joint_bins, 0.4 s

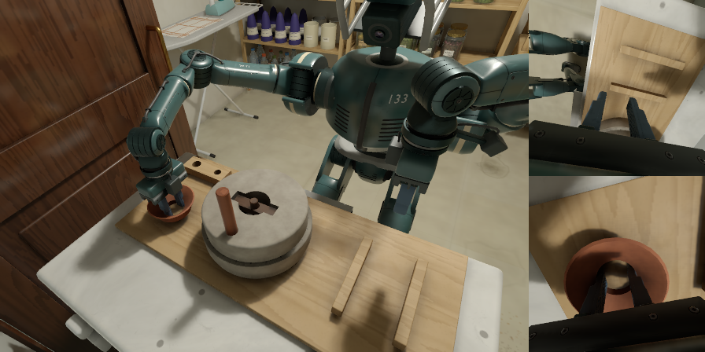R joints 117 49 -122 79 109 -83 112, 528 -349 29, 0 0 -100, -100 -2 0, 32. L joints 145 33 -121 101 -46 88 -34, 399 150 190, 0 -1 -100, 100 3 0, 33. Torso joints 253. Base. Camera 814 160 588, -60 -44 -67, -53 84 -8

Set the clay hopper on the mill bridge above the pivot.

150 121 129 117 140 105 123 93 128 128 128 128 128 128 128 76 128 128 128 128
